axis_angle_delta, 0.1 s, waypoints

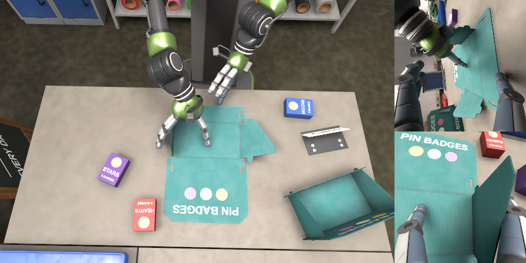R 518 -72 832, 67 -4 -74, 18 -96 21, 126, tips 0 -75 146, 12 74 147, -12 74 147. L 377 17 886, 84 -40 -36, -33 15 -93, 126, tips 0 76 145, 12 -74 147, -12 -74 147. Base. Camera 787 -6 1596, -37 -3 -93, -11 99 1

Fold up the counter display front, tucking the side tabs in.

right position: -0.1 -0.1 -0.6; rotation: -0.97 0.10 0.22 1.5; thumb: 0.0 -0.2 -0.1; index: 0.0 0.0 0.0; middle: 0.0 0.0 0.0
left position: 0.2 0.0 -0.6; rotation: 0.22 -0.69 -0.69 0.6; thumb: 0.0 -0.1 0.0
base: 0.0 0.0 0.0
